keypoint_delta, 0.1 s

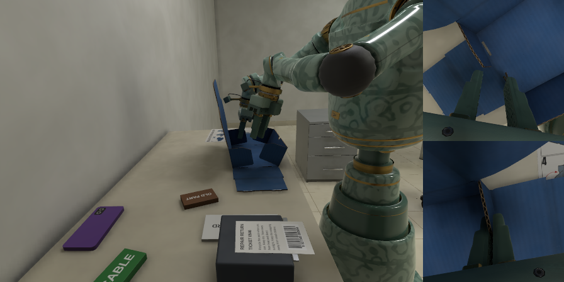R 97 300 993, -26 97 1, 5 0 100, 2. L 130 233 769, -28 96 3, 73 19 66, 27. Base. Camera 349, -2 30 95, 100 7 0

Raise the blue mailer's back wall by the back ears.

R524512499465488507465488498 L500498501523503492514506503 B500500500
